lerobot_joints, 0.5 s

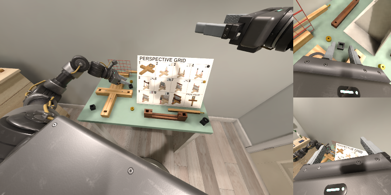R joints 97 30 -47 130 -65 -25 -50, 488 -3 1247, 56 81 -14, 82 -56 4, 110. L joints 27 62 -12 107 -68 -5 -111, 548 392 853, 55 -48 -68, -66 -75 0, 41. Torso joints 631. Base. Head 25 50. Camera 120 32 1321, 58 27 -77, 42 -91 0
{"right_j1.pos": 96.8, "right_j2.pos": 29.6, "right_j3.pos": -46.6, "right_j4.pos": 129.9, "right_j5.pos": -64.6, "right_j6.pos": -24.8, "right_j7.pos": -50.3, "right_grip.pos": 100, "left_j1.pos": 26.6, "left_j2.pos": 61.9, "left_j3.pos": -11.6, "left_j4.pos": 107.0, "left_j5.pos": -68.0, "left_j6.pos": -5.5, "left_j7.pos": -110.9, "left_grip.pos": 38, "t1.pos": 630.6, "forward.pos": 0.0, "left.pos": 0.0, "turn_left.pos": 0.0, "pan.pos": 24.8, "tilt.pos": 50.4}

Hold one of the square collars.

{"right_j1.pos": 96.8, "right_j2.pos": 29.6, "right_j3.pos": -46.6, "right_j4.pos": 129.8, "right_j5.pos": -64.5, "right_j6.pos": -24.7, "right_j7.pos": -50.4, "right_grip.pos": 100, "left_j1.pos": 27.8, "left_j2.pos": 60.7, "left_j3.pos": -13.4, "left_j4.pos": 105.5, "left_j5.pos": -68.6, "left_j6.pos": -6.3, "left_j7.pos": -112.2, "left_grip.pos": 38, "t1.pos": 630.5, "forward.pos": 0.1, "left.pos": 0.0, "turn_left.pos": 0.0, "pan.pos": 24.8, "tilt.pos": 50.4}
